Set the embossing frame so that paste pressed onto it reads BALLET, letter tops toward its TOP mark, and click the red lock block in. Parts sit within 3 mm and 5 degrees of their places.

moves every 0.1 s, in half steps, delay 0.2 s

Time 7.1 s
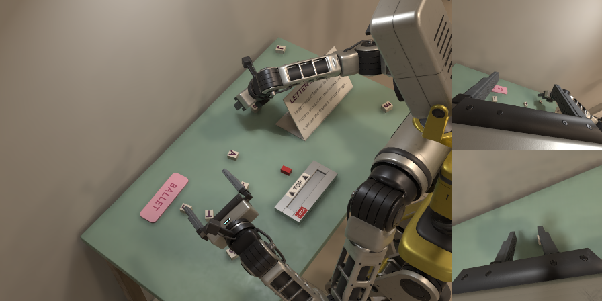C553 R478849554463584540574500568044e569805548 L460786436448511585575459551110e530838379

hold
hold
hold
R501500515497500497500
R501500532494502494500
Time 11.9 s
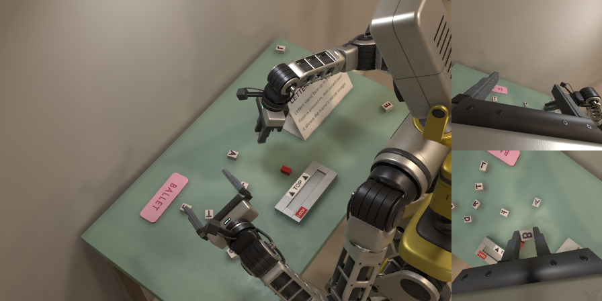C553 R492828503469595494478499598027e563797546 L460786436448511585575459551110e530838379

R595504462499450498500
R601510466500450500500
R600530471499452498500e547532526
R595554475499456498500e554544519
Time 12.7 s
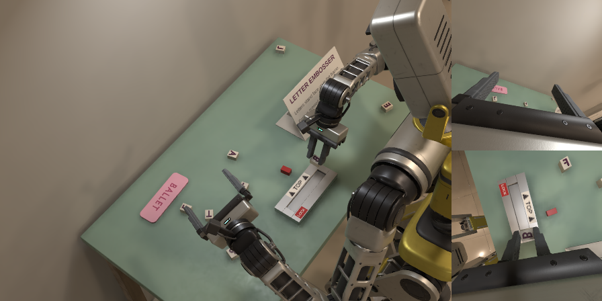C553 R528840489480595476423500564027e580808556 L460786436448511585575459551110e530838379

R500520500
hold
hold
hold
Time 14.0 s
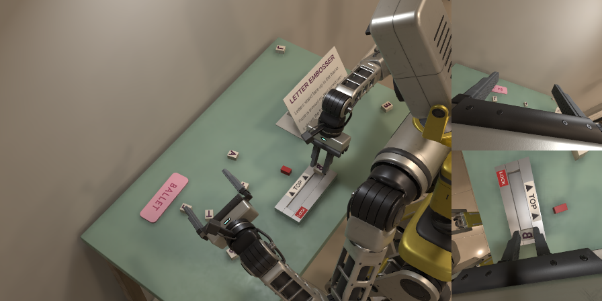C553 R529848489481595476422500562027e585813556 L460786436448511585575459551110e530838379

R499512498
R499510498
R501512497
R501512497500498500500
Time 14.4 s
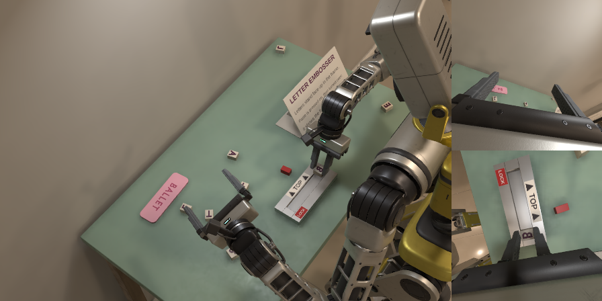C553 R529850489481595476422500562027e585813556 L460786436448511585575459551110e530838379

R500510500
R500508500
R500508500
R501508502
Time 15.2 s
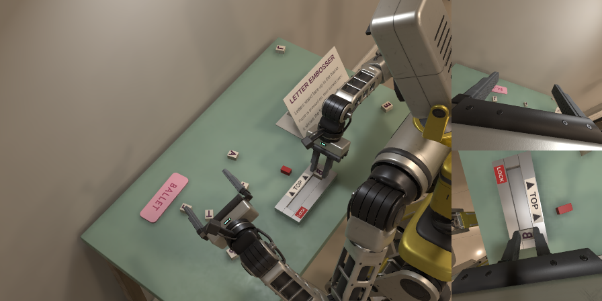C553 R529853488480595475421500562027e586815556 L460786436448511585575459551110e530838379

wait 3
R500496500
R499492498
R499490498
R500492500
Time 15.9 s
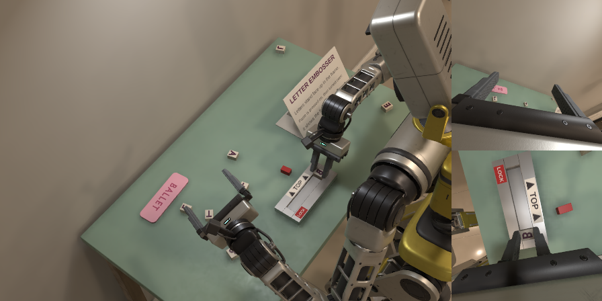C553 R529853488481595476421500562027e586814556 L460786436448511585575459551110e530838379

R500496500
hold
hold
R500502500
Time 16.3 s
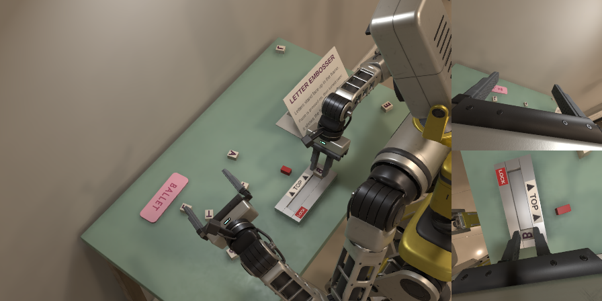C553 R529851488481595476421500562027e585814556 L460786436448511585575459551110e530838379

R503504501
R503506501
R502508499
R500510500
R500510500
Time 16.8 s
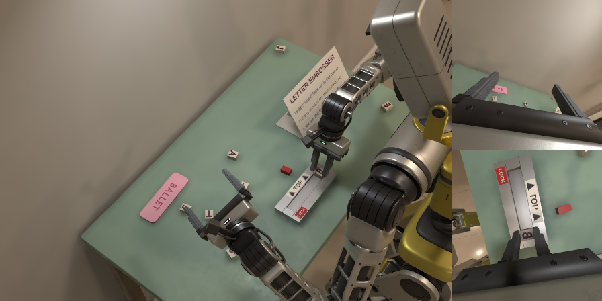C553 R529851488481595475421500562027e586814556 L460786436448511585575459551110e530838379

R502508499
R503510501
hold
R500500500500500500500
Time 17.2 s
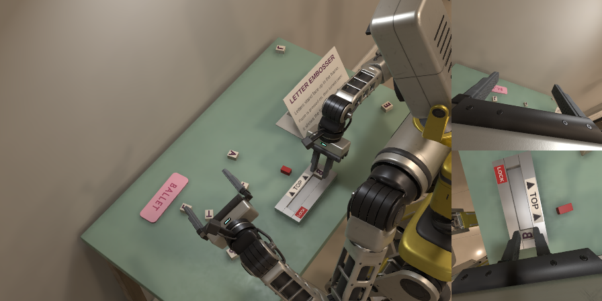C553 R529853488480595476421500562027e586815556 L460786436448511585575459551110e530838379

hold
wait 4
R500496500
R499490498
R499488498502500499500
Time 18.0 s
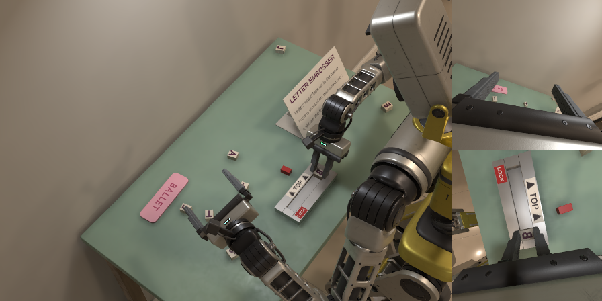C553 R529853488480595475421499562027e586815556 L460786436448511585575459551110e530838379

R499492498
hold
hold
hold
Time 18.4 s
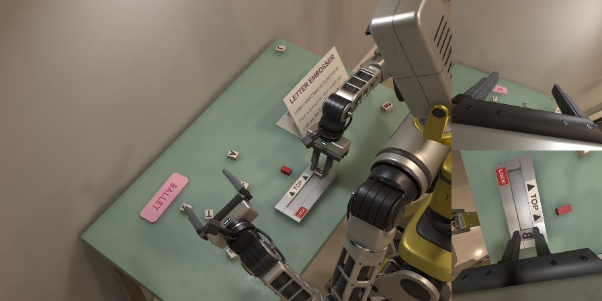C553 R529851488480595476421499562027e585814555 L460786436448511585575459551110e530838379

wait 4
R500492500
R496484501
R482480496499498498500
R462482490499496498500
R436488480500492500500
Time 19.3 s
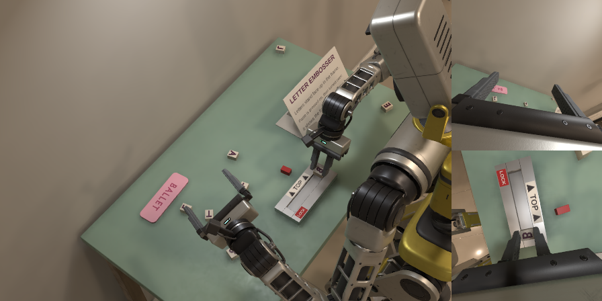C553 R529849488480595476421499562027e585813556 L460786436448511585575459551110e530838379

R413496476501490502500
R398498470501488502500
R396500471501488502500
R408500473501490502500
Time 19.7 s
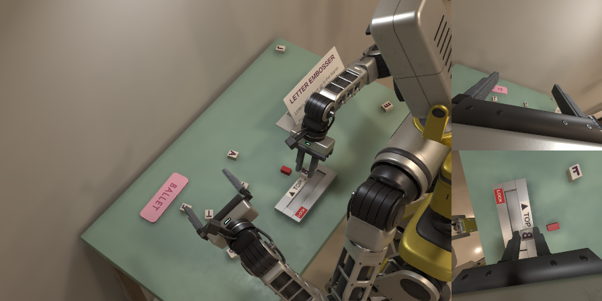C553 R516847485482595475418500557027e574810550 L460786436448511585575459551110e530838379

R427504479499492503500
R453522487499494503500
R476542494
R493548498
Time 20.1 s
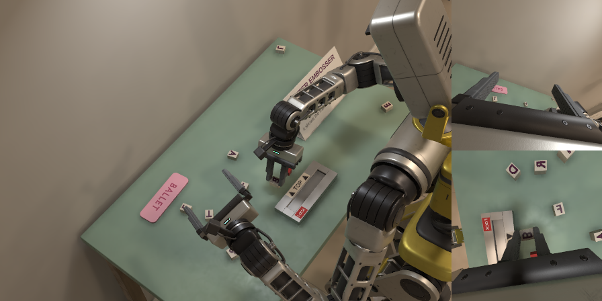C553 R497847479484595474414500551027e562806538 L460786436448511585575459551110e530838379

R498540501500500500500
R500528500
R500514500
hold
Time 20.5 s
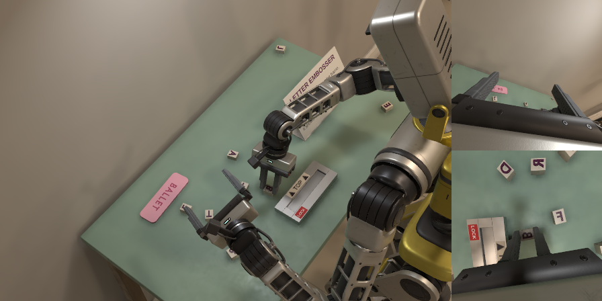C553 R494856478484595473413500550027e561809535 L460786436448511585575459551110e530838379

hold
R500500500
hold
hold
hold
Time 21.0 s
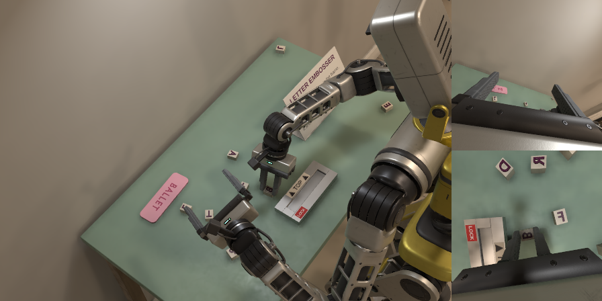C553 R494856478484595473413500550027e561809535 L460786436448511585575459551110e530838379

R500500500500500500515
hold
hold
hold
R500498500
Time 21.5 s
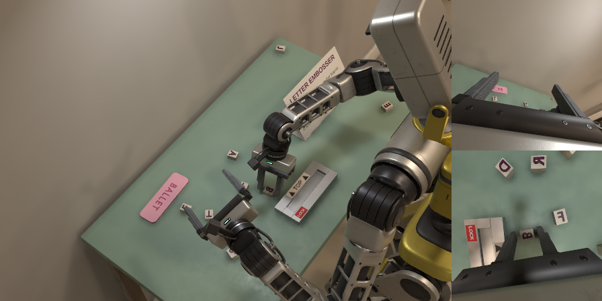C553 R494856478484595473413500550042e561809535 L460786436448511585575459551110e530838379

R500492500
R501482502
R501472502
R500470500
R499478498
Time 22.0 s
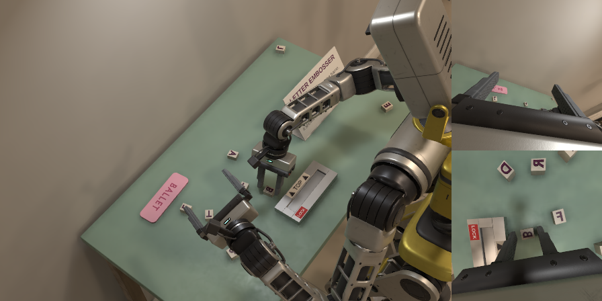C553 R494854478484595473413500550042e561808535 L460786436448511585575459551110e530838379

R500488500
R500494500
hold
hold
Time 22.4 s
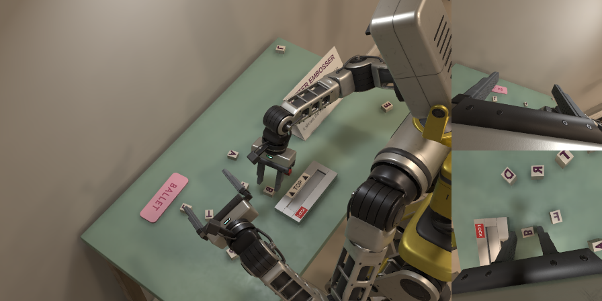C553 R494850478484595473413500550042e560806536 L460786436448511585575459551110e530838379

hold
R500500500495500504503
R499500498486500507500
R497500499473500514500
R497498497461500522500
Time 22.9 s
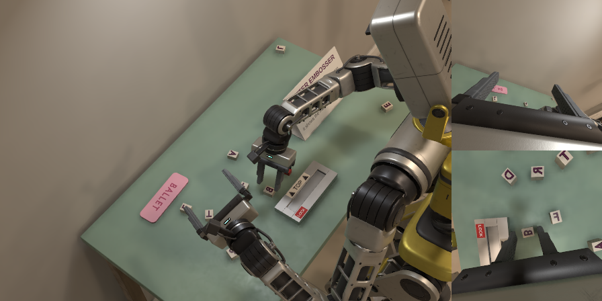C553 R494850478483595472413499550045e561806536 L460786436448511585575459551110e530838379

R499498496456500526500
R499498496457500524500
R497498499468500518500
R497500499479500512500
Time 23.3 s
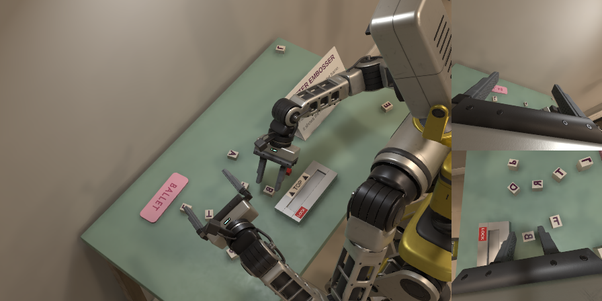C553 R494849477471581450413500550045e571815542 L460786436448511585575459551110e530838379

R499500498489500506500
hold
hold
hold
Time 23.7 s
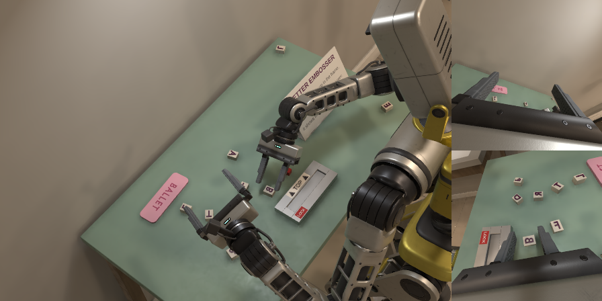C553 R493849477464568437413500550045e578821544 L460786436448511585575459551110e530838379

R501512502
R503524501
R503530501
R501528502
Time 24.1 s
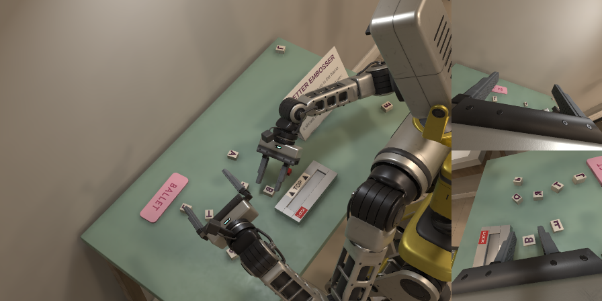C553 R493851477464568437413500550045e578821543 L460786436448511585575459551110e530838379

R500522500
R500514500
R500508500
hold
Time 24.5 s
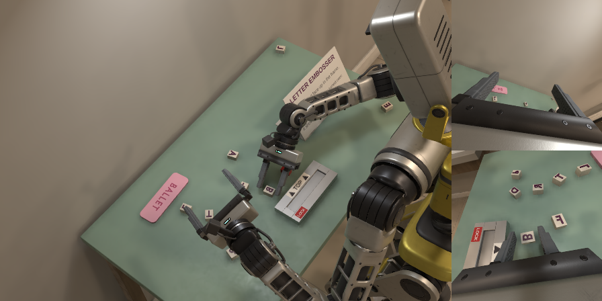C553 R494856477464568437413500550045e579823542 L460786436448511585575459551110e530838379

hold
R500500500500500500477
hold
hold
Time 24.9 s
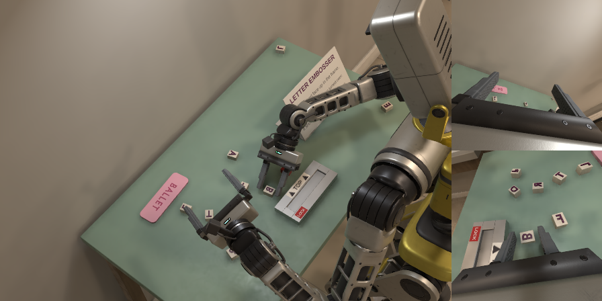C553 R494857477464568437413500550045e579823542 L460786436448511585575459551110e530838379

hold
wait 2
R500482500
R503466501
R510454505
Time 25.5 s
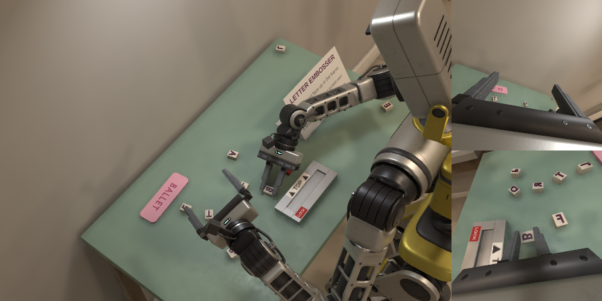C553 R494856477464568437413500550027e579823542 L460786436448511585575459551110e530838379

R526454508500502500500
R550468514500506500500
R571488519498510501500
R587500524498510501500e585518536
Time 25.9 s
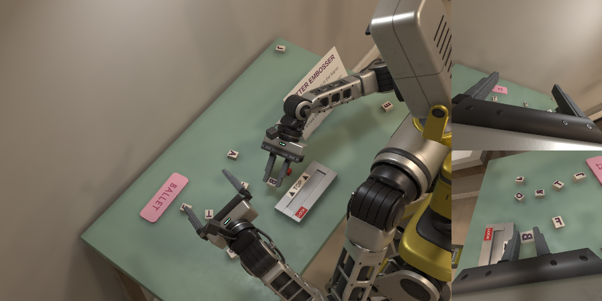C553 R498847479463569437414500551027e580821546 L460786436448511585575459551110e530838379

R593502524500510500500
R592502525499510498500
R585502523499510498500
R564506518500508500500
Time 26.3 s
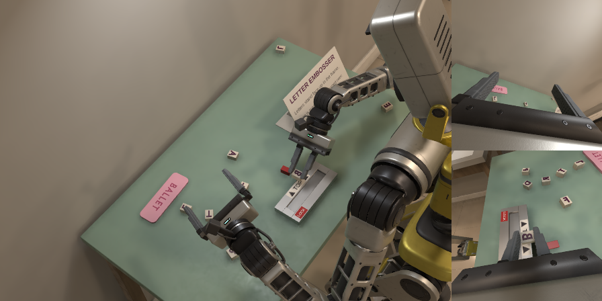C553 R516847484457568440418499558027e597823554 L460786436448511585575459551110e530838379

R542512511500504500500
R521516505
R507516502
R500512500
